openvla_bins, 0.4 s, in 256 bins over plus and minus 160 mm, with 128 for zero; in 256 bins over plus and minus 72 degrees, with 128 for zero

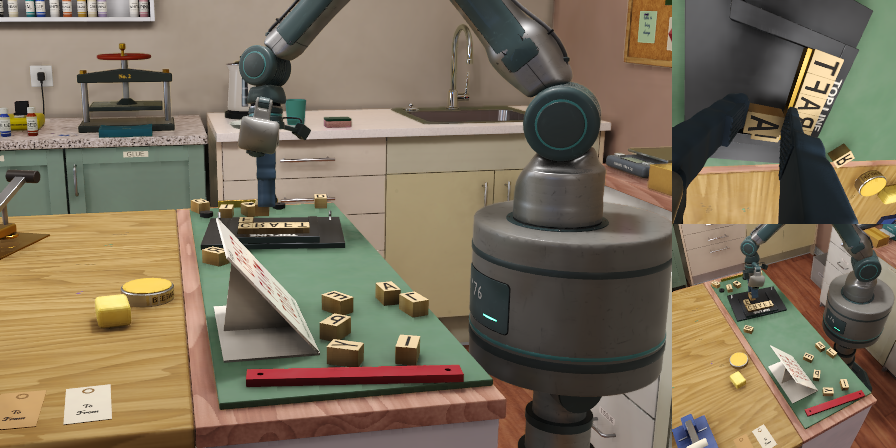R -130 -44 1597, 1 100 5, 5 5 -100, 38. Base. Camera 429, 0 -97 -24

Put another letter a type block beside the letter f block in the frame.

129 131 129 128 128 128 92 128 128 128
